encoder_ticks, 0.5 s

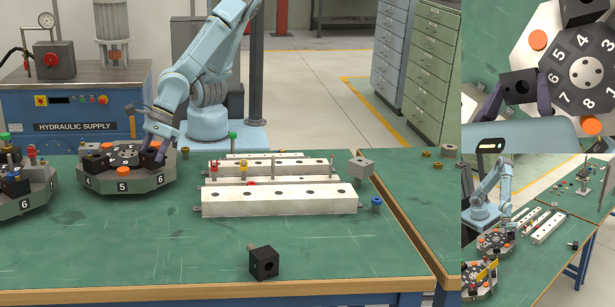R joints -33 34 -61 123 59 15 147, 528 -170 109, 39 -42 -82, -71 -71 2, 53. Torso joints 480. Base. Camera 1801 0 655, -92 4 -40, 5 100 0
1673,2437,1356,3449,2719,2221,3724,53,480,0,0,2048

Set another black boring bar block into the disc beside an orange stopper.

1708,2424,1409,3458,2762,2181,3700,40,480,0,0,2048
